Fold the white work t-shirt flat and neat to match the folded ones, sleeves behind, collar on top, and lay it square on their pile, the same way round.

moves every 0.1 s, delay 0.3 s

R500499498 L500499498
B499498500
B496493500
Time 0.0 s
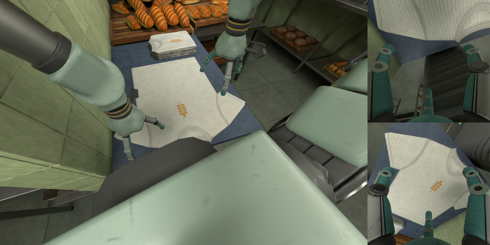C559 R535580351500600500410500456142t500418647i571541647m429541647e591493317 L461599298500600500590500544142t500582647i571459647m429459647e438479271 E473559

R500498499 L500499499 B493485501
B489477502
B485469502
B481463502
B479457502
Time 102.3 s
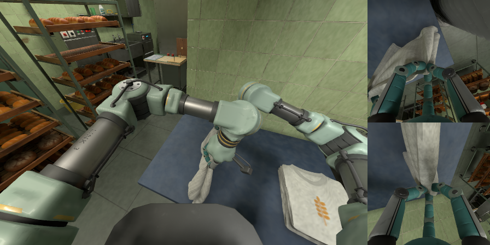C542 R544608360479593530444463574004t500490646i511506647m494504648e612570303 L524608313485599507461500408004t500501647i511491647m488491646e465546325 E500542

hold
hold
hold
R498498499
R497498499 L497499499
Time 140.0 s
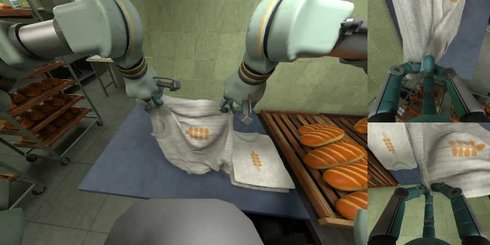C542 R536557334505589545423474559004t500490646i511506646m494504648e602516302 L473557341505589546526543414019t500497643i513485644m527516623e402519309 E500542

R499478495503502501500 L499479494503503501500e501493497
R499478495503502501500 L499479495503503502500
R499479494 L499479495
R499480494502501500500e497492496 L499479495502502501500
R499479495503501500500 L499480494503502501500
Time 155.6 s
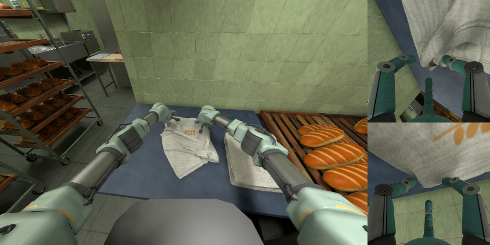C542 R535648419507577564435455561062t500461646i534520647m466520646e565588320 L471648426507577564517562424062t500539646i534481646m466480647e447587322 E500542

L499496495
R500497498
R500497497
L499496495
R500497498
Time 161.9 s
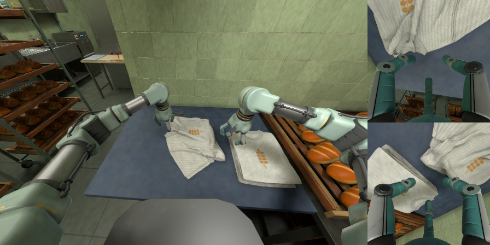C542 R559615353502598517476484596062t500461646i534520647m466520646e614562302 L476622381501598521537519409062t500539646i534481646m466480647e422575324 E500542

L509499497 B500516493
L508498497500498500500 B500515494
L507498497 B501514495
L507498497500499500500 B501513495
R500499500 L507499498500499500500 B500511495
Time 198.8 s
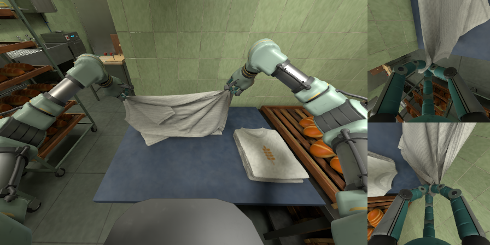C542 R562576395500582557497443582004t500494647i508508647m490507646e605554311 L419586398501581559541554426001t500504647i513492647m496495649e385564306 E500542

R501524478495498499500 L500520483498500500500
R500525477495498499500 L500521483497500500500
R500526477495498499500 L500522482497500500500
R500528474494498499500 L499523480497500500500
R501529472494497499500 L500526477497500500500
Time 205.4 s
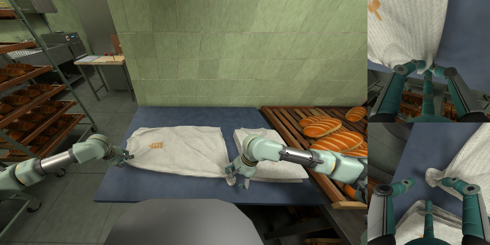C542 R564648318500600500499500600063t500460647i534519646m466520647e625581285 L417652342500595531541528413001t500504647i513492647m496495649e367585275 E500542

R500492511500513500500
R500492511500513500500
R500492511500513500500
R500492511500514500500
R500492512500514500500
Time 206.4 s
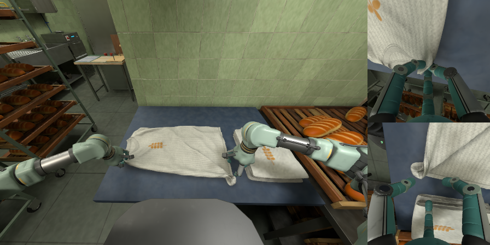C542 R564641329500600500540500592063t500460647i534519646m466520647e623576291 L417652342500595531541528413001t500504647i513492647m496495649e367585275 E500542

R500497503500504500500
hold
hold
R500501501
R500503503
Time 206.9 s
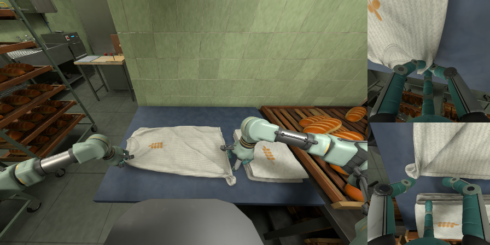C542 R564640332500600500551501586063t500460647i534519646m466520647e622575293 L417652342500595531541528413001t500504647i513492647m496495649e367585275 E500542

R499505505
R499506506
R498507507
R498508508
R498509508
R499510507
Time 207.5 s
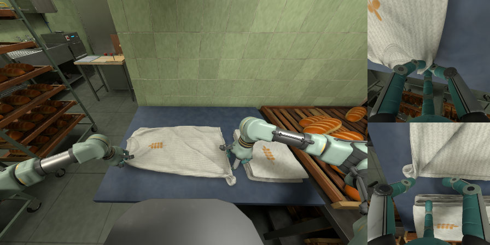C542 R563642334500600500551500586063t500460647i534519646m466520647e621576294 L417652342500595531541528413001t500504647i513492647m496495649e367585275 E500542

R499511506
R499512506501500500500
R499513506
R499513505
R499513504
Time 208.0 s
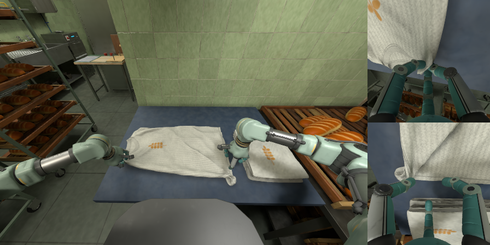C542 R563647338500600499551501586063t500460647i534519646m466520647e618580296 L417652342500595531541528413001t500504647i513492647m496495649e367585275 E500542

R499513503
R499513502
R500513501
R500512501e495512499
R500511500
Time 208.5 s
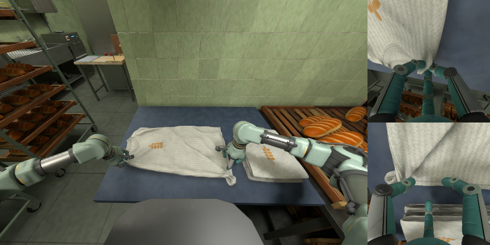C542 R562653341500600500551500586063t500460647i534519646m466520647e616583296 L417652342500595531541528413001t500504647i513492647m496495649e367585275 E500542

R500510500
R500508499
R500505499
hold
R501501499
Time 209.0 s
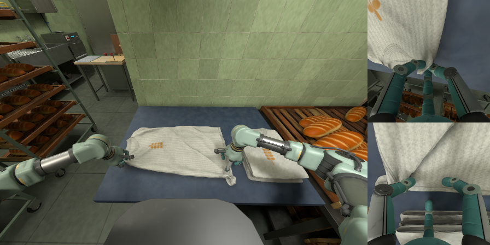C542 R562660342500600500551500586063t500460647i534519646m466520647e614588296 L417652342500595531541528413001t500504647i513492647m496495649e367585275 E500542

hold
Rt500501500
Rt500504500i497499501m504498500
R500501499t500505500i496498501m504497500
Rm504497500
Rt500505500i496498500m504497500
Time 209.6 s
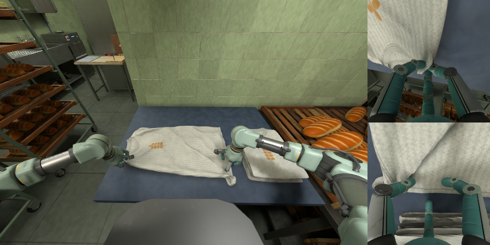C542 R562660342500600500551500586062t500461646i534519646m466520647e614588296 L417652342500595531541528413001t500504647i513492647m496495649e367585275 E500542

Rt500505500i495497500m504498500
Rm505498500
Rt500505500i496497500m505498500
Rt500504500i496497500m504497500
Rt500504500i496498500m504497500
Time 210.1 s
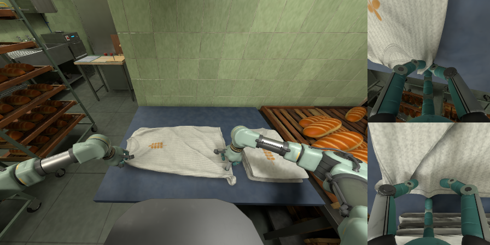C542 R562660342499600501551500586048t500468646i528517647m473516647e614588296 L417652342500595531541528413001t500504647i513492647m496495649e367585275 E500542

Rt500504500i496498500m504497500
Rt500504500i496498500m505498500
Rt500504500i496498500m505498500
Rt500504500i496498500m505498500
Rt500504500i496498500m504497500
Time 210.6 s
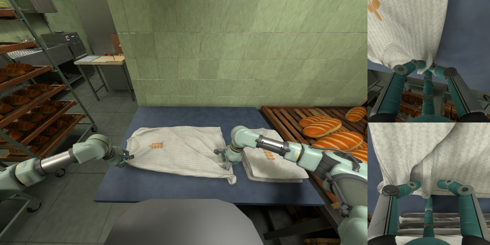C542 R562660342500600501551500586037t500473646i524514646m478512647e614588296 L417652342500595531541528413001t500504647i513492647m496495649e367585275 E500542

Rt500504501m504497500
Rt500504501i496498501m505497500
Rt500504501m505497500
Rt500505500i496498500m505497500
Rt500506500i495497500m505497500
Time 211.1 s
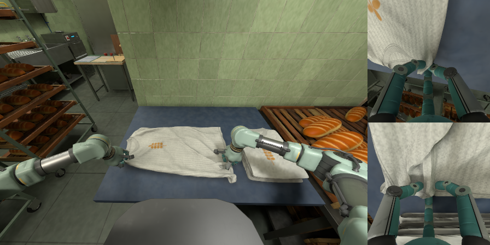C542 R562660342500600501551500586026t500479646i520512646m484509647e614588296 L417652342500595531541528413001t500504647i513492647m496495649e367585275 E500542

Rt500506500i495497500m505497500
Rt500506500i495497500m506497500
Rt500506499i495497499m506497499
Rt500506500i494496500m506496499
Rt500501499i494496499m507495498
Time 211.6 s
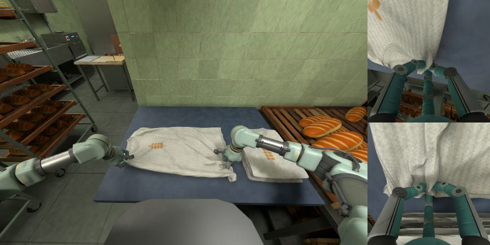C542 R562660342500600501551500586012t500487647i516509647m491506648e614588296 L417652342500595531541528413001t500504647i513492647m496495649e367585275 E500542

Ri499499499
Rt500506497i494496496m507494495
Rt500513494i486492492m514491490
Rt500519491i479488487m521487484
Rt500519491i479488487m522486483
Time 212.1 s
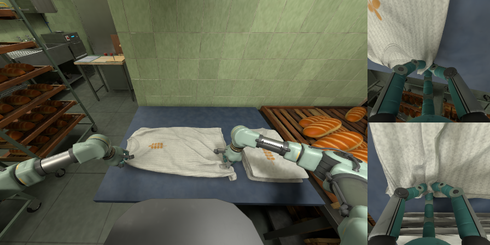C542 R562660342500600501551500586007t500488647i514508647m494504649e614588296 L417652342500595531541528413001t500504647i513492647m496495649e367585275 E500542

Rm522485483
R500502498t500517490
Rt500517490
R500502499
R499501499
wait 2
R499502498
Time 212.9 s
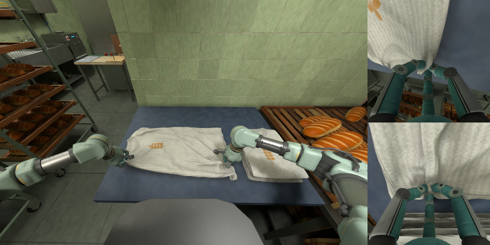C542 R561660342500600500551500586004t500491647i511507646m495506648e614588296 L417652342500595531541528413001t500504647i513492647m496495649e367585275 E500542

hold
R499502498
R499501498
hold
R499502498
R499502498
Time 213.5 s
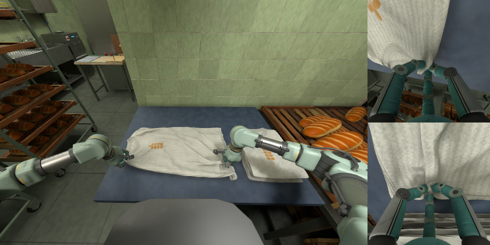C542 R561660342500600501551500586004t500491647i511507646m495506648e613588296 L417652342500595531541528413001t500504647i513492647m496495649e367585275 E500542

hold
R499501498
R499501498
R498502498
hold
hold
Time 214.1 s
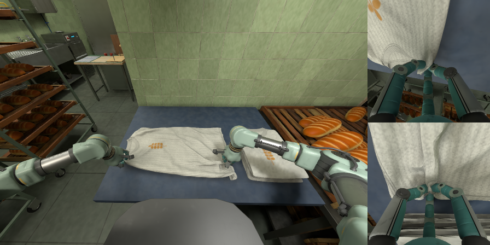C542 R560660342500600501551500586004t500491647i511507646m495506648e613588297 L417652342500595531541528413001t500504647i513492647m496495649e367585275 E500542

R499501498
hold
hold
hold
hold
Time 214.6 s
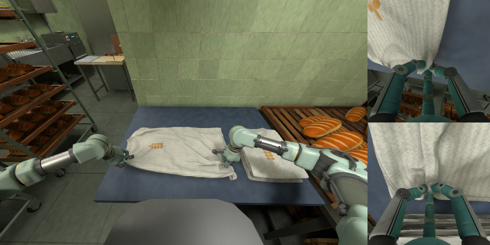C542 R560660342500600501551500586004t500491647i511507646m495506648e613588297 L417652342500595531541528413001t500504647i513492647m496495649e367585275 E500542

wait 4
R500498501501500500500 L500496501
R500495503 L500494504
R501491505502500500500 L499491506
R501488506503500500500 L499491507501499500500
R501486505504500500500 L500489507
R501485505504500500500 L500489506
R501484506504499500500 L500487506
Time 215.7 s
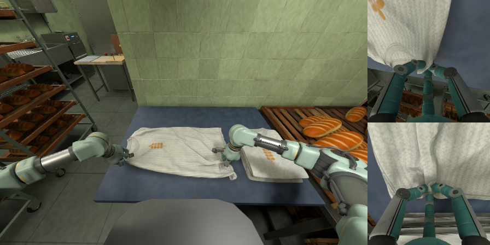C542 R560658344500600503551498586003t500491647i511507646m495506648e613587297 L416650344500595531541528413001t500504647i513492647m496495649e367585276 E500542

R501484507504500500500 L499487507501499500500
R501483506503500500500 L500486507
R501482506503500500500 L500486507
R501481505504499500500 L499485506501500500500
R501481505504499500500 L499484506502500500500
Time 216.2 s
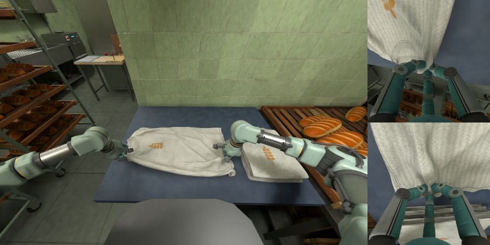C542 R560651347500600509551492586003t500491647i511507646m495506648e614584297 L416645348500595532543529414001t500504647i513492647m496495649e367583278 E500542

R501480504504500500500 L499482505
R501478504504500500500 L499481505502499499500
R501477504504500500500 L499480505
R501477504504500500500 L499480504
R501476503505500500500 L499479503501500500500
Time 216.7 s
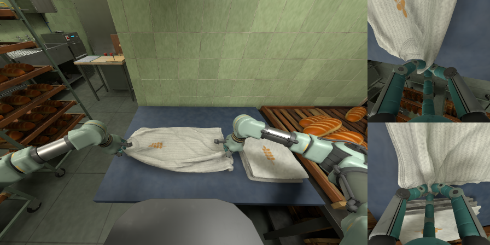C542 R560643350500599515550487586003t500491647i511507646m495506648e616580298 L416638351500594534543531415001t500504647i513492647m496495649e367580279 E500542

R502475502505500500500 L499478503502499500500
R502473500505499500500 L499477501
R501473500504499500500 L499476500502499500500
R501472499504500500500 L499475499
R501471499504500500500 L499474499502500500500
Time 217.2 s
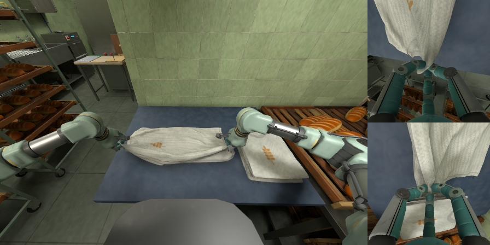C542 R561633352500598521550481585003t500491647i511507646m495506648e617575297 L415629353500593536544532416001t500504647i513492647m496495649e367577280 E500542

R501469497504500500500 L499473499502500500500
R501468497504499500500 L499471497502500500500
R501466496505499499500 L498468497502499500500
R501465496505500499500 L498466496502499500500
R501464495505500500500 L498465496502499500500
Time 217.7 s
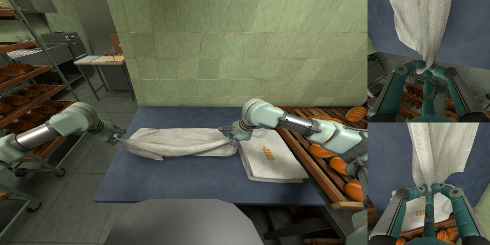C542 R561618352500596528549475584003t500491647i511507646m495506648e620567297 L415617353500592539545535417001t500504647i513492647m496495649e365571280 E500542

R501463495504500500500 L499465495502500500500
R502463495504499500500e503484498 L499464495502500499500
R501462495504500500500 L498464495502500500500
R501463494504500500500 L498463495503500500500
R501462494504500500500 L499464494
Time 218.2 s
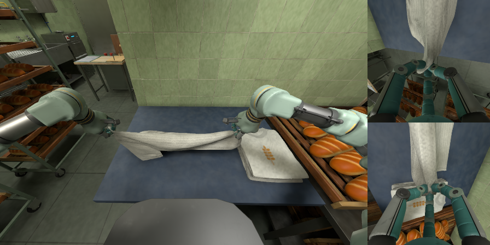C542 R561602350500594535548469582003t500491647i511507646m495506648e622558295 L414601352500591542546537419001t500504647i513492647m496495649e364564280 E500542

R501463494504500500500 L499464494502500500500
R501463494504500500500 L499464494502499500500
R501465493504500500500 L499465494502499500500
R501466493 L499466494502500500500
R501468493503500500500 L499468493
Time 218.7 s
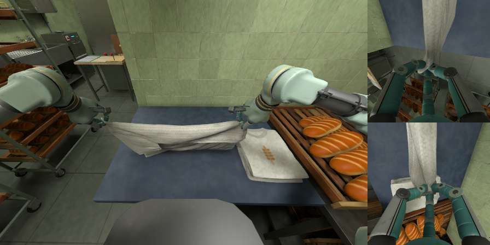C542 R562585348500591541548464580003t500491647i511507646m495506648e623548294 L413585350500589545546540421001t500504647i513492647m496495649e363557279 E500542

R501468493 L500469493502500500500
R501469492503500500500 L500470493
R501469492e498486498 L500470492502500500500
R501470491503500499500 L499470491
R500471491 L499471491502500500500
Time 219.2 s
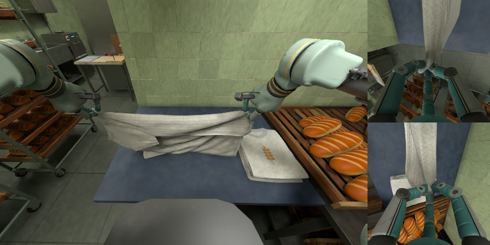C542 R562571346500589545548460578003t500491647i511507646m495506648e623539292 L412571347500588548546542422001t500504647i513492647m496495649e363549279 E500542

R500471491502500500500 L499471491
R501472490502500500500 L500472490
R501473490502500500500 L500473490501500500500
R501474490502500500500 L500474490
R501475490502500500500 L500475490502500500500
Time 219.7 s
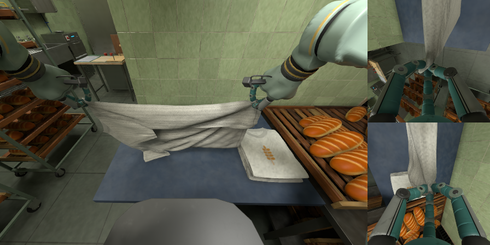C542 R562557342501587548548457577003t500491647i511507646m495506648e623530289 L412557344500587549546544423001t500504647i513492647m496495649e364542278 E500542

R501476489502500500500 L500475490
R501477489 L500476489
R500478490501500500500 L500477489
R500478490501500500500 L500478490501500500500
R500479490 L500479490
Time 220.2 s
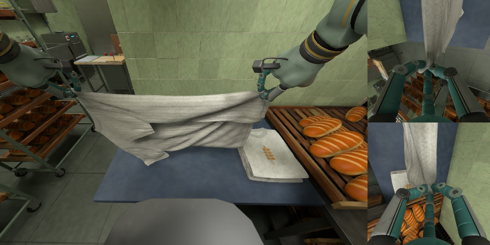C542 R562546338501586551548455575003t500491647i511507646m495506648e622523286 L412546340501586551546545424001t500504647i513492647m496495649e364536277 E500542

R501480490502500500500 L500480491
R501481490e499493497 L500480490501500500500
R501483491 L500481491
R501484492 L501483491
R501489494 L501489494
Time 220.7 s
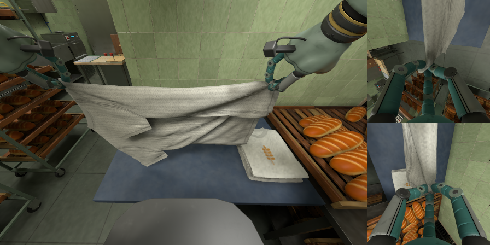C542 R562537334501585553548453575003t500491647i511507646m495506648e622517282 L411537336501585552546546424001t500504647i513492647m496495649e365530275 E500542

hold
hold
hold
hold
hold
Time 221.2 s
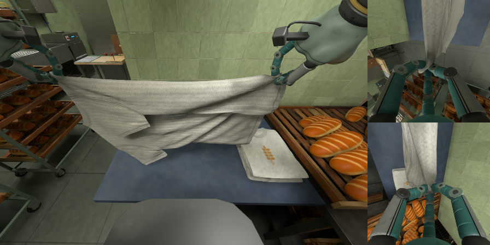C542 R562533332501585553548453574003t500491647i511507646m495506648e621515281 L411533334501585552546546424001t500504647i513492647m496495649e365527274 E500542

L500498498
hold
hold
hold
hold
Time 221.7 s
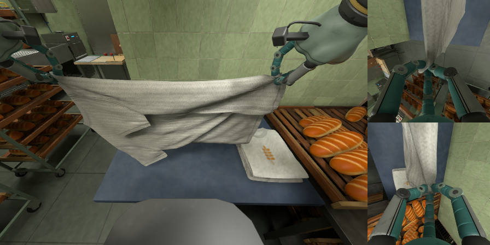C542 R562533332501585553548453574003t500491647i511507646m495506648e621515281 L411533334501585552546546424001t500504647i513492647m496495649e365527274 E500542

hold
hold
hold
hold
hold
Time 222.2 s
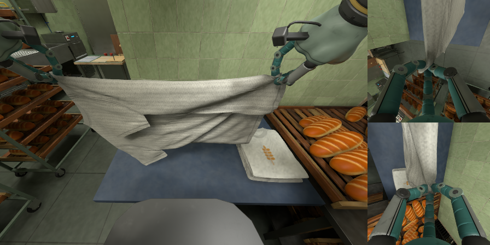C542 R562533332501585553548453574003t500491647i511507646m495506648e621515281 L411533334501585552546546424001t500504647i513492647m496495649e365527274 E500542

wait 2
B497500500
B487500500
B472500500
B458500500
B448500500
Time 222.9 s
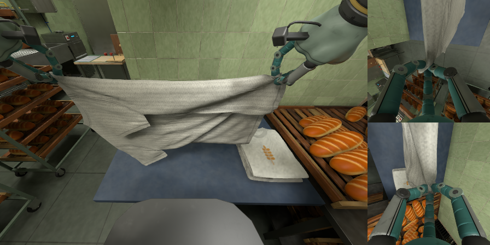C542 R562534332501585553548454575003t500491647i511507646m495506648e621515281 L411533334501585552546546424001t500504647i513492647m496495649e365527273 E500542

B441500500
B438500500
B440500500
L501501506500500500500 B447500500
B457500500
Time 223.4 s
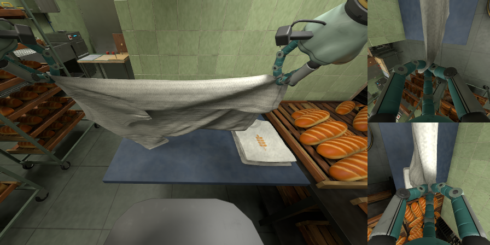C542 R562533331501585553548453574003t500491647i511507646m495506648e622514284 L411533333501585553546547424001t500504647i513492647m496495649e365527276 E500542

B469500500
B482500500
hold
hold
hold
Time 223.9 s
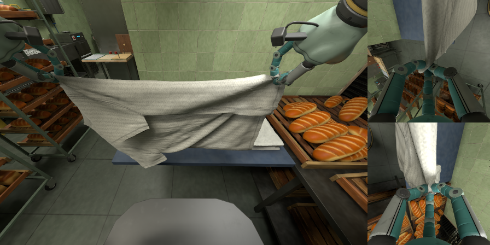C542 R562533333501585553548453574003t500491647i511507646m495506648e621515285 L411533335501585553546547425001t500504647i513492647m496495649e365528277 E500542

hold
hold
hold
hold
hold
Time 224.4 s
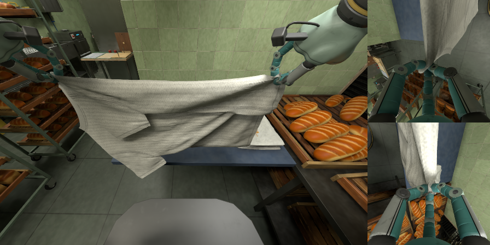C542 R562534332501585552548454575003t500491647i511507646m495506648e621515280 L411533334501585553546546424001t500504647i513492647m496495649e365527273 E500542

hold
hold
R501501499 L500500499
R501505497e500508501 L500505497e500507501
R501514496e500516501 L500513496e500516501
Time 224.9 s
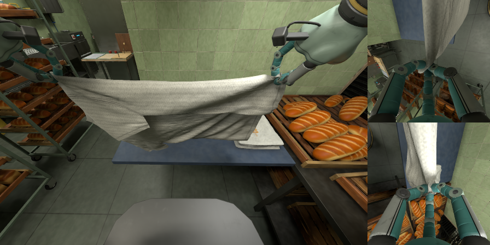C542 R562533332501585553548453574003t500491647i511507646m495506648e621515282 L411533334501585553546546424001t500504647i513492647m496495649e365527274 E500542

R500523497e500524502 L500523497e500524501
R500528499e500528502 L501527499e500528502
R500527500e500528502 L501527500e500527502
R501525499e500526502 L501524499e501526502
R501520498e499523501 L500520498e501523501
